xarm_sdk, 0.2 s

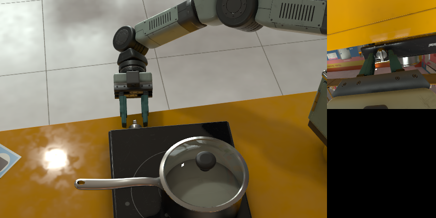R 452 -331 42, 40 88 -25, -91 41 0, 40. Camera 797 424 1080, -31 -56 -77, -88 47 2
arm.set_servo_cartesian([452.5, -331.0, 42.3, -178.9, 75.7, -112.9])
arm.set_gripper_position(364)

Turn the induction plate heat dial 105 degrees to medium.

arm.set_servo_cartesian([452.3, -330.1, 42.3, -178.8, 75.7, -113.0])
